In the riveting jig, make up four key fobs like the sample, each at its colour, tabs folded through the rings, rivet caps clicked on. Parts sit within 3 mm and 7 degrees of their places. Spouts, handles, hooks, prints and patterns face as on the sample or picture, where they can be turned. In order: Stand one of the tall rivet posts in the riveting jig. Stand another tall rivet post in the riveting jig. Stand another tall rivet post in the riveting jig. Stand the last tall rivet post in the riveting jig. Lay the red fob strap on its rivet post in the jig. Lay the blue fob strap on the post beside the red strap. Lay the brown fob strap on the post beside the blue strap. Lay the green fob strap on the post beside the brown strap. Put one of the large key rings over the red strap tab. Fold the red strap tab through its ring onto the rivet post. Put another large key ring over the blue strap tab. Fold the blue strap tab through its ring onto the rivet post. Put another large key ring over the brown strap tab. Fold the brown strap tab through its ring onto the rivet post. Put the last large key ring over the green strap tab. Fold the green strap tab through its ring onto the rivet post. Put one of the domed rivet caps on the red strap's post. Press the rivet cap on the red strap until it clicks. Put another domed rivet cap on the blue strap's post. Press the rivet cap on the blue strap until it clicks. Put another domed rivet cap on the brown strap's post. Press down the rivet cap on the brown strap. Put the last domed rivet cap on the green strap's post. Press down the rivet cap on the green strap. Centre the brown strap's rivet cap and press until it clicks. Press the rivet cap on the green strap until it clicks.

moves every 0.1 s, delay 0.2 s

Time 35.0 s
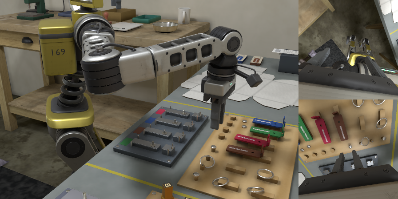C523 R548595434500600500450500413025e483551411 L465540597501600501526500404110e410502641

R552501501500502499500
R545505500e537500520
R534510500e527500517
R520514499e514501509
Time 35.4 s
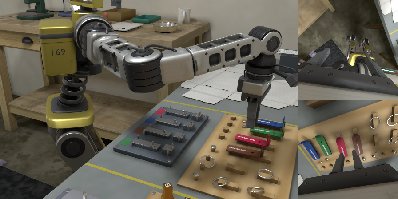C523 R570595435499600501448500414025e502552420 L465540597501600501526500404110e410502641

R509515498
R503508498
R500503500
hold
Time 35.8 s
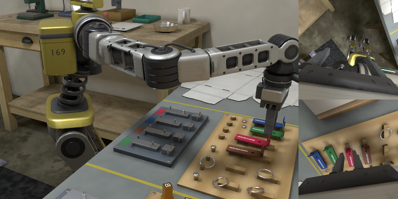C523 R577601435500600500448500414025e507553423 L465540597501600501526500404110e410502641

hold
hold
R500505500
R500510500
R499513500
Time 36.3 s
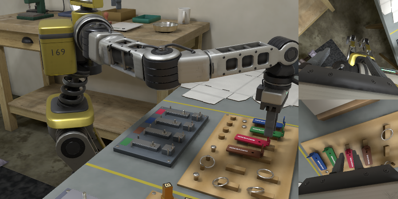C523 R577601435500600500448500414025e506553423 L465540597501600501526500404110e410502641

R499512500
R500509500
R501505500
hold
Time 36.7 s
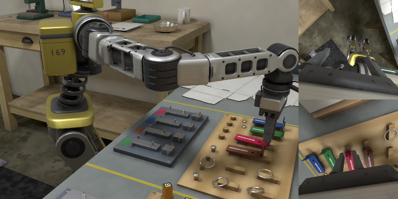C523 R577606435500600500448500414025e506554423 L465540596501600501526500404110e410502641

hold
R500500500500500500483
hold
hold
